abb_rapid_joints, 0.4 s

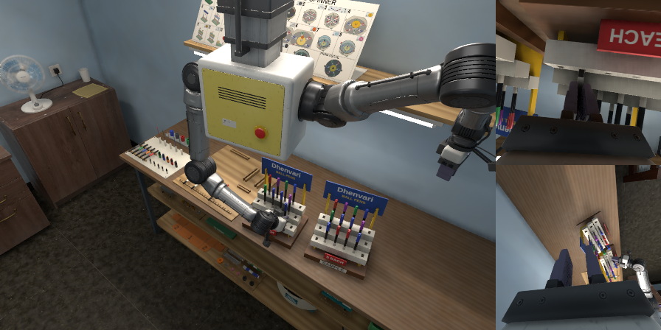R joints 38 137 -77 128 107 -48 -82, 130 -591 533, 0 0 -100, -94 33 0, 24. L joints -11 4 -92 76 -70 -72 99, 72 -104 117, 79 -21 -57, 26 97 0, 8. Torso joints 655. Base. Camera -807 -414 1171, 68 37 -63, 48 -88 -1
T_ROB_R: MoveAbsJ [37.5,136.7,-77.4,127.6,106.9,-48.0,-82.2], vmax, fine, tool0;
T_ROB_R: g_MoveTo 24.3;
T_ROB_L: MoveAbsJ [-10.9,4.4,-91.7,76.0,-69.8,-72.3,99.4], vmax, fine, tool0;
T_ROB_L: g_MoveTo 8.3;
Set_torso [654.8];
Set_base [0.0,0.0,0.0];

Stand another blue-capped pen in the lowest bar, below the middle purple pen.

T_ROB_L: MoveAbsJ [-10.6,3.6,-91.6,72.5,-70.1,-70.8,101.9], vmax, fine, tool0;
T_ROB_L: g_MoveTo 5.7;
